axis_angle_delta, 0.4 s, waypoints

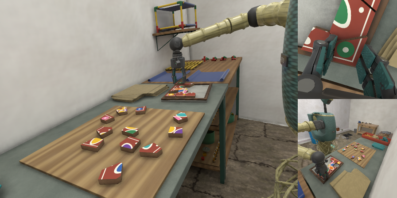R 636 -579 56, 0 -1 -100, 100 -1 0, 49. Base. Camera 328 579 344, 41 -86 -31, -91 -38 -13

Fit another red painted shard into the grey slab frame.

position: 0.0 0.0 -0.8; gripper: 3.8
base: 0.0 0.0 0.0
